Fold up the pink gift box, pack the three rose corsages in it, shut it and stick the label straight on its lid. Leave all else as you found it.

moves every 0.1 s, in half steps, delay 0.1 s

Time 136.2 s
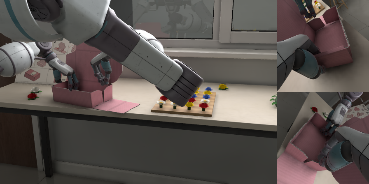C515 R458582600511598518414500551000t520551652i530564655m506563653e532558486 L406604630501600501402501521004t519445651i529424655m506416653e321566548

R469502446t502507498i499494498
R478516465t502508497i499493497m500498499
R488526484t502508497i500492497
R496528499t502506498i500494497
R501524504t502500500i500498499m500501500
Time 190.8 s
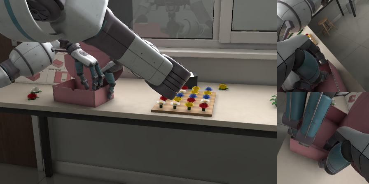C515 R462601607507599488416512552004t522547651i530570652m506574652e524556500 L445586591513599497412513545024t521465653i530419655m506420654e337574544

R504508499503500505500t499500500i500499500m500499500 L500500500
R504506499507502506500t500499500i500501500m500501500 L500488500i500499500
R505504497509502506500 L499478502
R505502497508500508500t500500499i500501500m500501500 L500472500i500501499
R503500497510500509500t500499500i500501500m500501500 L500476500
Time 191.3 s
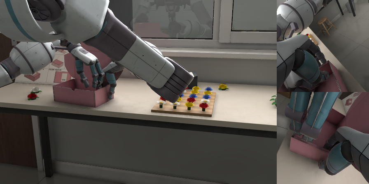C515 R462601607502600494415505553009t521545651i530572653m506575652e525558496 L445583591512599497412512546024t521465653i530419655m506420654e337573546

R502500499t500498500i500503500m500503500 L500484500
R501502498503500503500t500498500i500503500
hold
Rt500495501i500503501m500502501
Rt500494501i500503501
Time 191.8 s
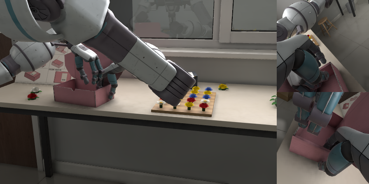C515 R462601607499600497415500553014t521543651i530575653m506578652e526559494 L445580591512599497412512546024t521465653i530419654m506420654e337572547

Rt500494502i500504502m500501502
Ri500503501m500501501
R499498498m500501501 L501500498
R499496496 L499500496
hold
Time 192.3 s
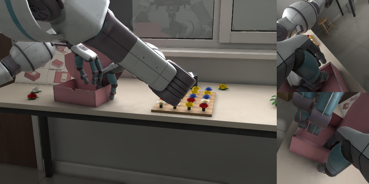C515 R462601607499600497415501553024t521536653i530580655m506580654e526559494 L445580591512599497412512546024t521465653i530419654m506420654e337572547

hold
L500500500
hold
R500498500t500499500i500501500m500501500 L498500501t500502500i500498500m499498500
R498476499t500495500i500505500m500505500 L484496506t500505500i500495500m499494500
R496446501t500492500i500508500m500508500 L466490512t500509500i500492500m500491500
R496418501t500490500i500510500m500510500 L443484518500498500500t500511500i500490500m500490500
